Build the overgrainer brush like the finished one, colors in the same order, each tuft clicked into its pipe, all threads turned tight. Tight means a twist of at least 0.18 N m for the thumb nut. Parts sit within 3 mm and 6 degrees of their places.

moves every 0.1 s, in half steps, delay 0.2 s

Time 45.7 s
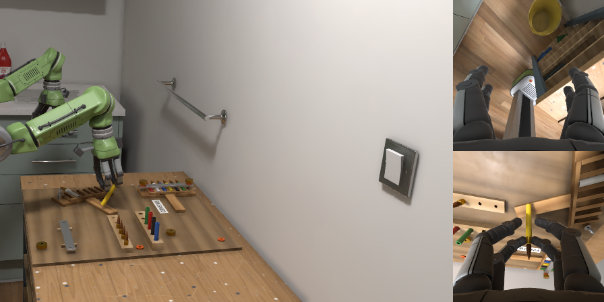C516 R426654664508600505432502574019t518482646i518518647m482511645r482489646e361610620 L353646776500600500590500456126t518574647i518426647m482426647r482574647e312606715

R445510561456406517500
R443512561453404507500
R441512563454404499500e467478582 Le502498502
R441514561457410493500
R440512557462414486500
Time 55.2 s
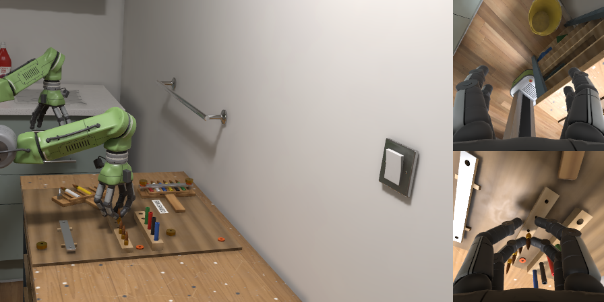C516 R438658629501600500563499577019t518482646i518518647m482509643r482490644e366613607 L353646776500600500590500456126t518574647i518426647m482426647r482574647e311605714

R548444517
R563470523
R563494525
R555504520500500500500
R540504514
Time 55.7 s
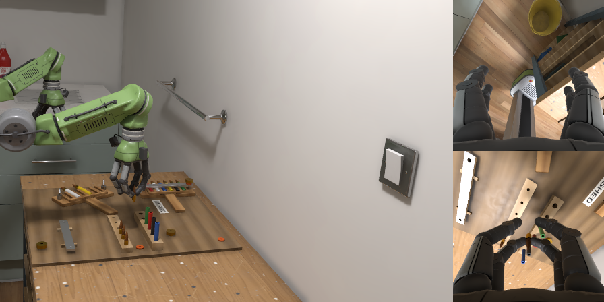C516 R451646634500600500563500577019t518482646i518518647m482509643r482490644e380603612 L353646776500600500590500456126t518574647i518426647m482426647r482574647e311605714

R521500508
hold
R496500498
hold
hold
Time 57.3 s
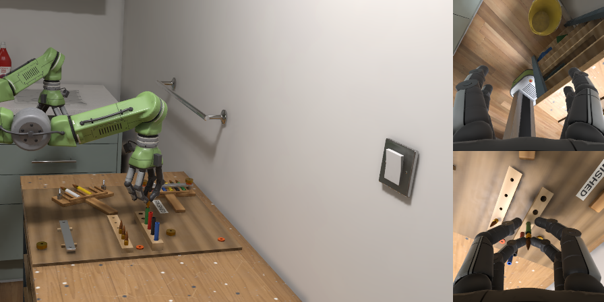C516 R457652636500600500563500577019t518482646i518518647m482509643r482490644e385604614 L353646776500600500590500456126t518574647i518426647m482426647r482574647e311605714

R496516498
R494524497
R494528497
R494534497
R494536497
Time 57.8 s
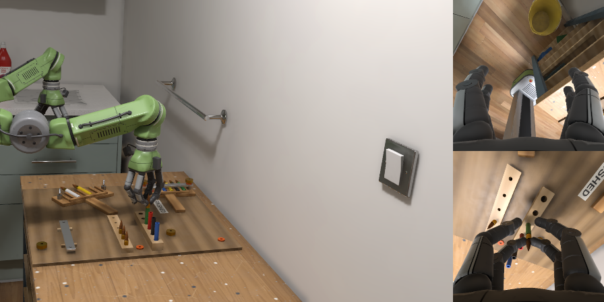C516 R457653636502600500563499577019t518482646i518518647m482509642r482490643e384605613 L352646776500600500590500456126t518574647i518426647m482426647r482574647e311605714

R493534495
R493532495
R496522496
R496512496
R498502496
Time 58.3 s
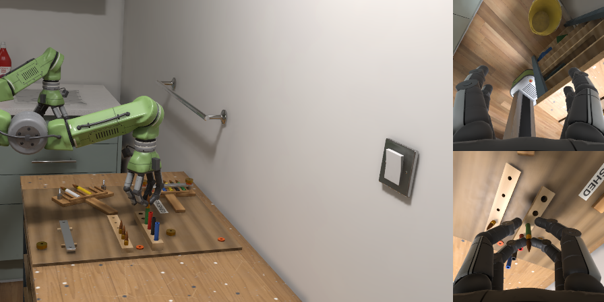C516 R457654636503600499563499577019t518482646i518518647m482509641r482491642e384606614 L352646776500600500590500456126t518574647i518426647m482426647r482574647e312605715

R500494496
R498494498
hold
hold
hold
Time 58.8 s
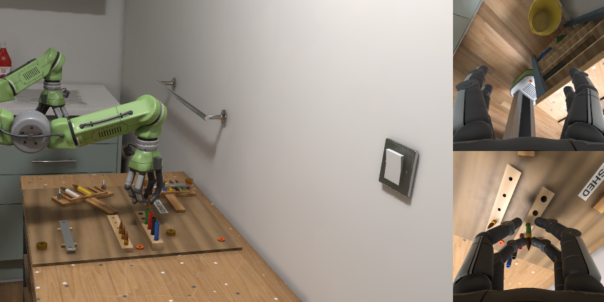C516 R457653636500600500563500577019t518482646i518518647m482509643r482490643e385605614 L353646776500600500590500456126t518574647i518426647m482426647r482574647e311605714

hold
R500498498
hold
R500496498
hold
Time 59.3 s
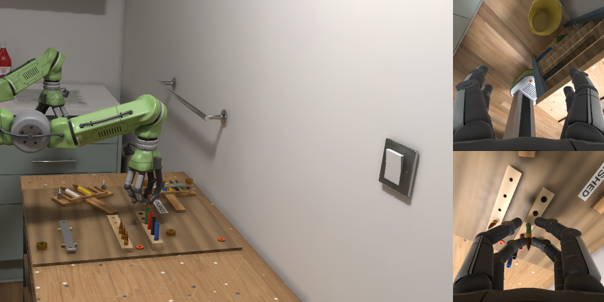C516 R457653636500600500563500577019t518482646i518518647m482509643r482490644e385604614 L353646776500600500590500456126t518574647i518426647m482426647r482574647e311605714

hold
hold
Rm500511499r500489499
Rm500510498r500490498
Rm500510497
Rm500510501r500489501
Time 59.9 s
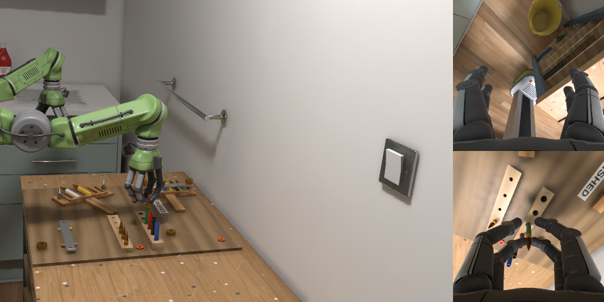C516 R457653636500600500563500577019t518482646i518518647m482512642r482488643e385604614 L353646776500600500590500456126t518574647i518426647m482426647r482574647e311605714

Rm500504504r500496503
Rm500499504r500500504
Rm500497504
Rr500503502
hold
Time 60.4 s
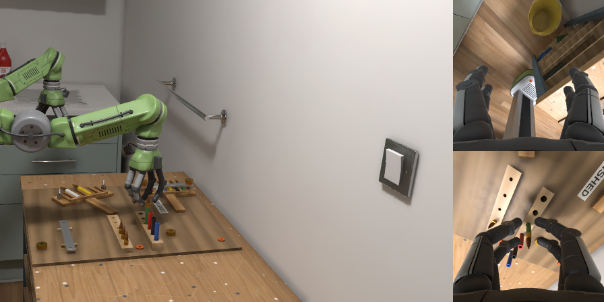C516 R457653636500600500563500577019t518482647i518518647m482521644r482478645e385604614 L353646776500600500590500456126t518574647i518426647m482426647r482574647e311605714

hold
hold
hold
R496500498
hold
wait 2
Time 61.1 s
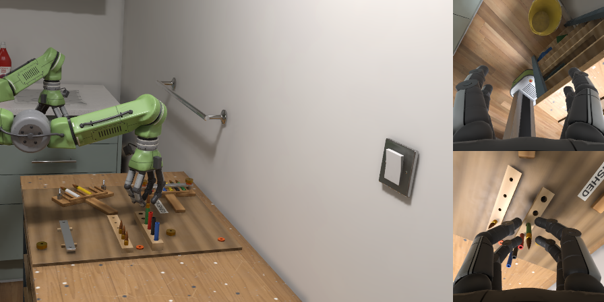C516 R457653636500600500563500577020t518482647i518518647m482520646r482480647e385604614 L353646776500600500590500456126t518574647i518426647m482426647r482574647e311605714

R496508500481500478500e467522512
R492516503463500456500e428546524
R491518505456500447500
R492516503456500447500
R496518500456500447500
R498520500458500450500
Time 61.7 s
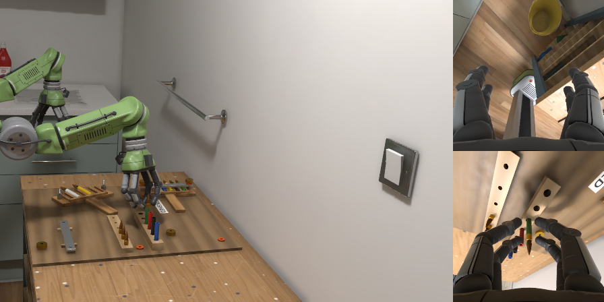C516 R457656636530592474563501577020t518482647i518518647m482520646r482480647e369616618 L353646776500600500590500456126t518574647i518426647m482426647r482574647e311605714

R500512500474498469500
hold
R498500496500500498500
hold
Rm500490500r500508500
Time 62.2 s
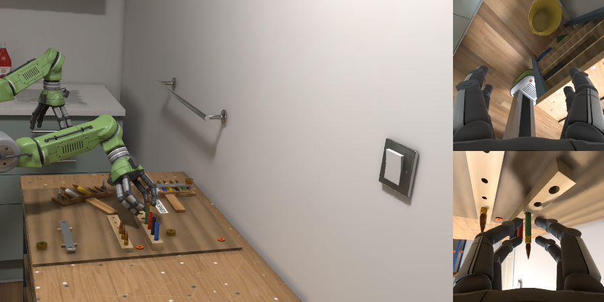C516 R458658636554571455563501577020t518482647i518518647m482520646r482480647e361622619 L353646776500600500590500456126t518574647i518426647m482426647r482574647e311605714

Rm500483496r500518496
Rm500483495r500518495
Rm500487495r500514494
Rm500480491r500521490
Rm500480490
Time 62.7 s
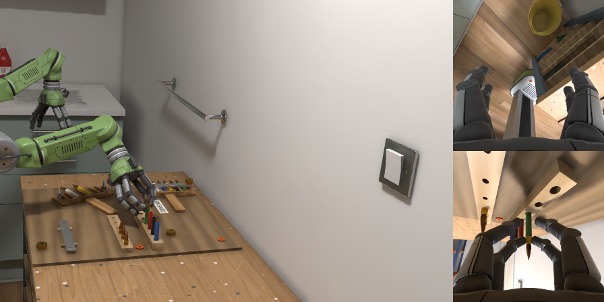C516 R457658636554571455563501577020t518482647i518518647m482511646r482489646e361622619 L353646776500600500590500456126t518574647i518426647m482426647r482574647e311605714

hold
Rr500520490
hold
hold
R498474500
R493452505500494502500
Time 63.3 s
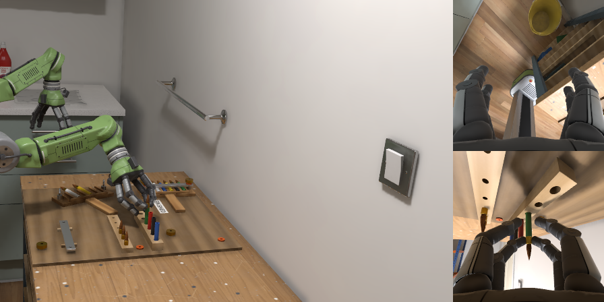C516 R457658636554571455563501577019t518482646i518518647m482511646r482490646e361622619 L353646776500600500590500456126t518574647i518426647m482426647r482574647e311605714

R472454521508468513500
R450470538515440526500
R439484547514418537500
R436498554511408545500
R438506559504404548500
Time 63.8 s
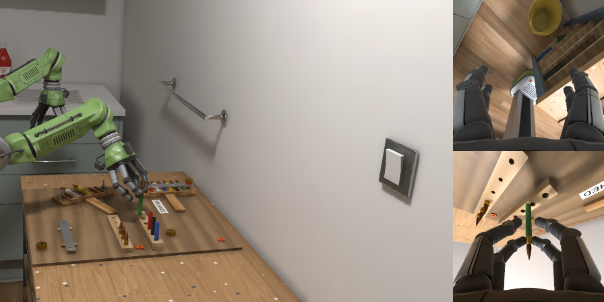C516 R448650644553583483527503596019t518482646i518518647m482511646r482490646e354621614 L353646776500600500590500456126t518574647i518426647m482426647r482574647e311605714

R443510563496402549500
R447508564485404548500
R449508566479404545500
R448506570472404539500
R448506574465404532500
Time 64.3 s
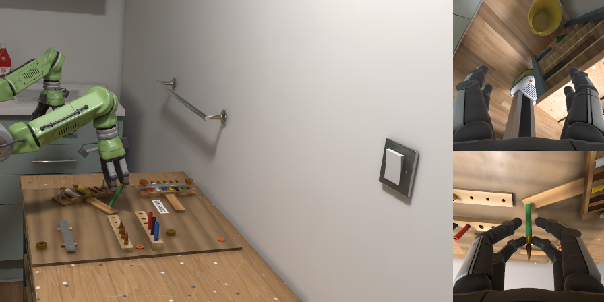C516 R432653663512599506440503580019t518482646i518518647m482511646r482490646e362611618 L353646776500600500590500456126t518574647i518426647m482426647r482574647e311605714

R449506578459404525500
R447508579456404517500
R445510581455404507500e492460606 Le502498502
R443510581456406499500
R445510579457412493500
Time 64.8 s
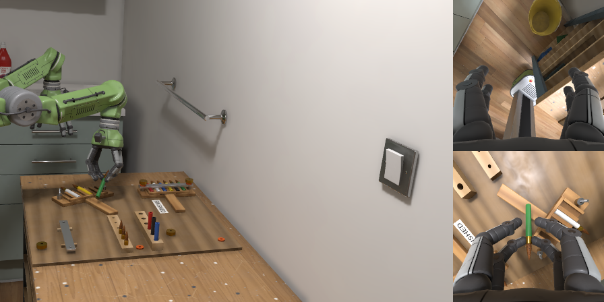C516 R418655684502595468400501499019t518482646i518518647m482511646r482490646e368593644 L353646776500600500590500456126t518574647i518426647m482426647r482574647e311605714

R450510570462418486500
R458516553472428483500
R470522536480442482500
R484514518489468489500
R494504503498490496500
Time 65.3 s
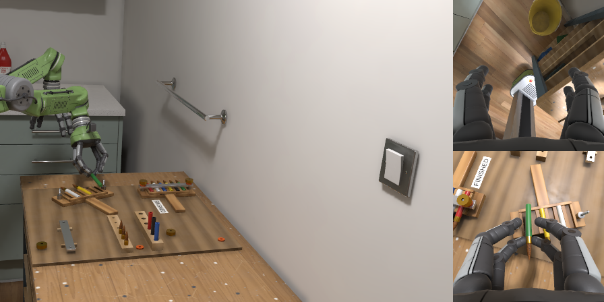C516 R407659701542578453426500433019t518482646i518518647m482511646r482490646e353593660 L353646776500600500590500456126t518574647i518426647m482426647r482574647e311605714

hold
hold
R500498498
hold
R498504496
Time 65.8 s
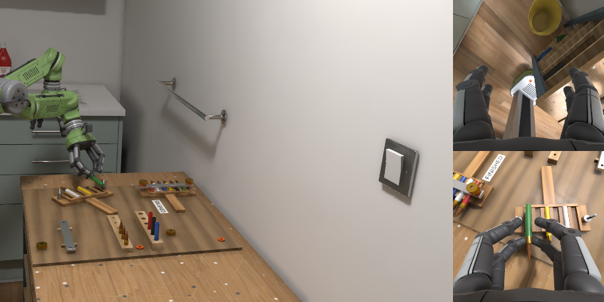C516 R407659702546576454429500429019t518482646i518518647m482511646r482490646e352593660 L353646776500600500590500456126t518574647i518426647m482426647r482574647e311605714

R500514496
R500518496e502518500
R500516496
R500514496
R500508498502498500500
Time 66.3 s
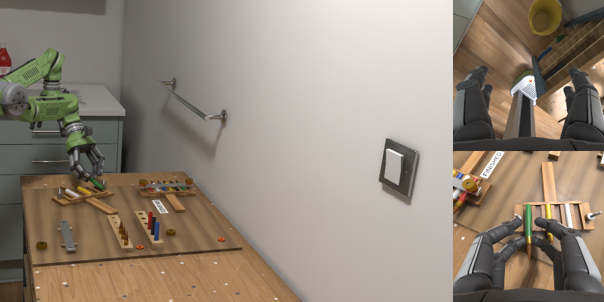C516 R406663702546576454429500430019t518482646i518518647m482511646r482490646e352597660 L353646776500600500590500456126t518574647i518426647m482426647r482574647e311605714

R498506496
R499504494
R501500494
R503500492
R503498494
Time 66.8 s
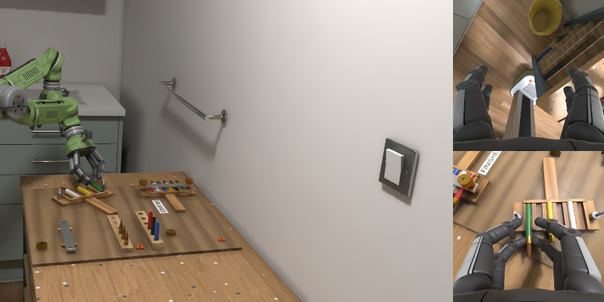C516 R407665701546577455430501429019t518482646i518518647m482511646r482490646e352598659 L353646776500600500590500456126t518574647i518426647m482426647r482574647e311605714

hold
R500498496
Re500522500
hold
hold
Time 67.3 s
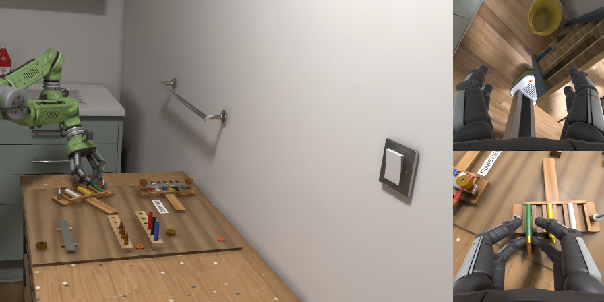C516 R407665701546577455430501429019t518482646i518518647m482511646r482490646e352599658 L353646776500600500590500456126t518574647i518426647m482426647r482574647e311605714

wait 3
R500498496
hold
hold
R500498496m500502499r500499498
Rm500510500r500488499
Rm500512499r500490498
Rm500512500r500488500
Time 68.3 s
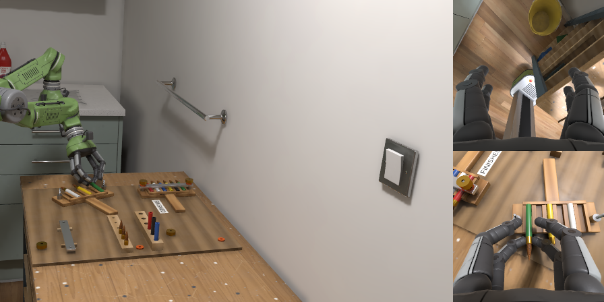C516 R408665701546577455430501429019t518482646i518518647m482514645r482487644e352600658 L353646776500600500590500456126t518574647i518426647m482426647r482574647e311605714

Rm500501501r500498502
Rm500496501r500503502
Rm500494501r500506502
Rm500495501
hold
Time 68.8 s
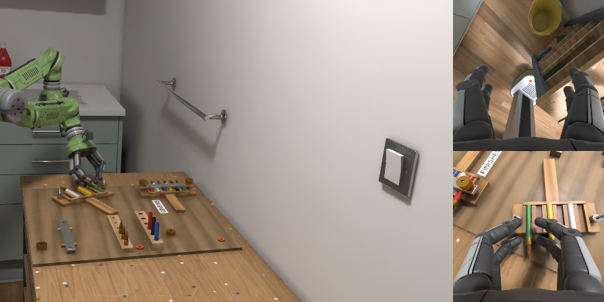C516 R408665701546577455430501429019t518482647i518518647m482519646r482481646e352600658 L353646776500600500590500456126t518574647i518426647m482426647r482574647e311605714

hold
R509468473502524504500
R520442445509550507500
R531454422515572508500
R539482403519590510500
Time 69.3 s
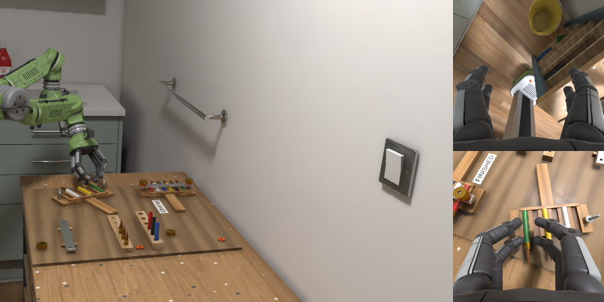C516 R409659695536579450418501443020t518482647i518518647m482516647r482483647e356596657 L353646776500600500590500456126t518574647i518426647m482426647r482574647e311605714

R542494394523600507500
R540496393523602503500
R536494395522602497500
R532494398521602494500
R531494402519600490500e518516413
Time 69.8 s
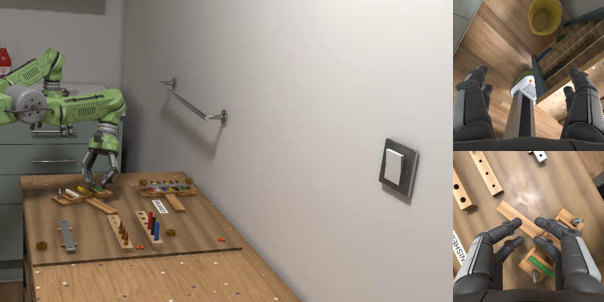C516 R420657666485591463408501539020t518482647i518518647m482516647r482483647e372596639 L353646776500600500590500456126t518574647i518426647m482426647r482574647e311605714

R533496404517598486500e506512415
R535496405512600483500e495512420 Le502500502
R534498410510600481500e486516427
R536496413506598479500e481526438
R539496415501598478500
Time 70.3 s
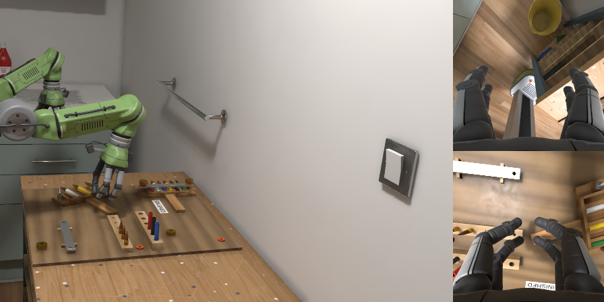C516 R428656644479597494470500595020t518482647i518518647m482516647r482483647e372600616 L353646776500600500590500456126t518574647i518426647m482426647r482574647e311605714

R537498421497594478500
R536498429494586481500
R531498440492572485500
R527498451493558489500
R517498472495534493500
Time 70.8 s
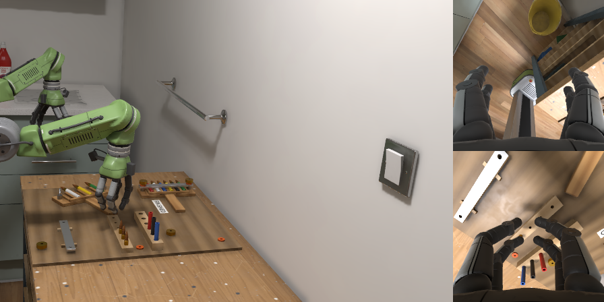C516 R439656624497600502551500586020t518482647i518518647m482516647r482483647e368611605 L353646776500600500590500456126t518574647i518426647m482426647r482574647e311605714

R505498491
hold
hold
hold
hold
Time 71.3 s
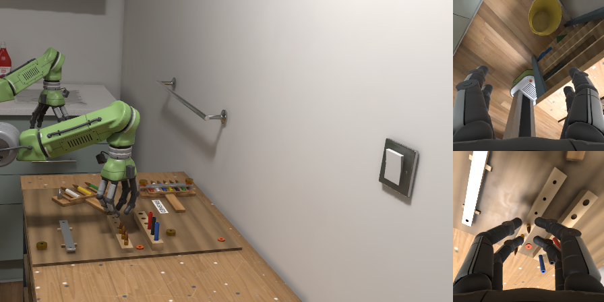C516 R442655620500600500563499577020t518482647i518518647m482516647r482483647e368612605 L353646776500600500590500456126t518574647i518426647m482426647r482574647e311605714

R496500500
hold
R498500500
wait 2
R498514498
R500530498
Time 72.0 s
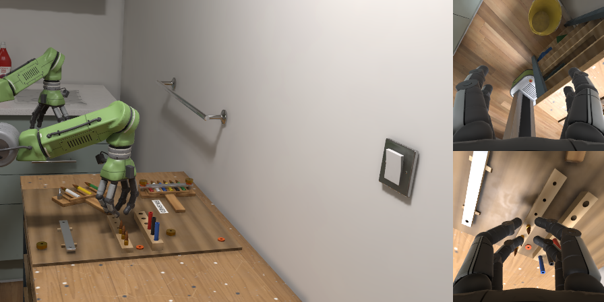C516 R441656620500600500563500578020t518482647i518518647m482516647r482483647e368613605 L353646776500600500590500456126t518574647i518426647m482426647r482574647e311605714

R500536498
R498536498
R498532498e496506500
R498524500e498502500
R498512500500500500500
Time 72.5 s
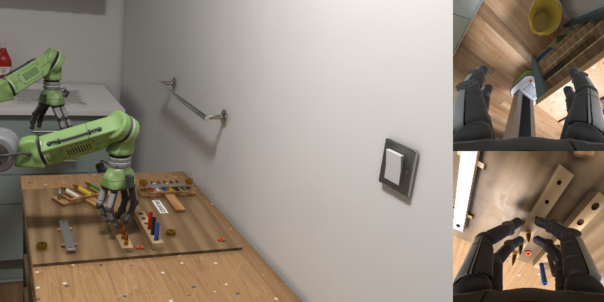C516 R441664620500600500563500578020t518482647i518518647m482516647r482483647e367617604 L353646776500600500590500456126t518574647i518426647m482426647r482574647e311605714

hold
hold
R498498498
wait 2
Rm500480491r500519492
Rm500478490r500521490
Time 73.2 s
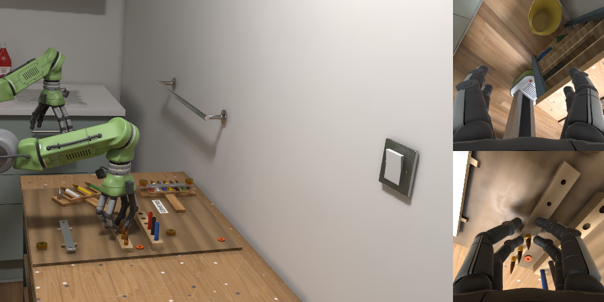C516 R441667621500600500563500578020t518482647i518518647m482516647r482483647e367617605 L353646776500600500590500456126t518574647i518426647m482426647r482574647e311605714

Rm500481490r500520490
Rm500480489r500521489
hold
hold
hold
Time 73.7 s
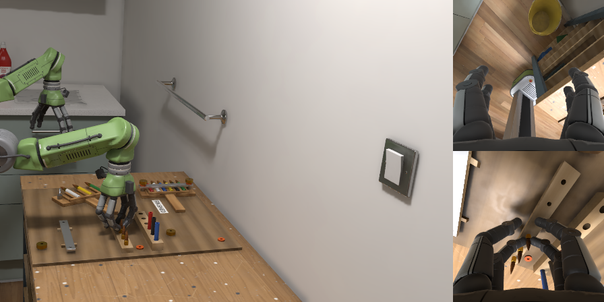C516 R441667621500600500563500578019t518482646i518518647m482509644r482490644e367617605 L353646776500600500590500456126t518574647i518426647m482426647r482574647e311605714

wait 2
R498478498
R498454498
R500434498
R504422500
R525428509
R546444519
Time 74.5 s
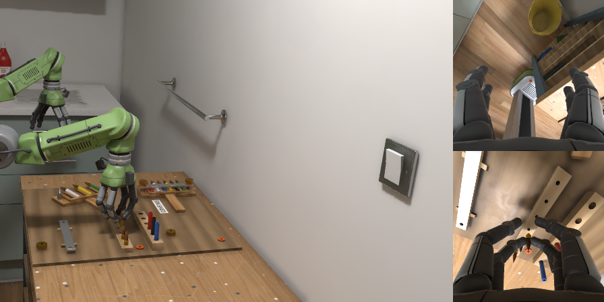C516 R442656620500600500563500578019t518482646i518518647m482509644r482490644e369611605 L353646776500600500590500456126t518574647i518426647m482426647r482574647e311605714

R561470523
R565494523
R555504520
R540502516
R519500508
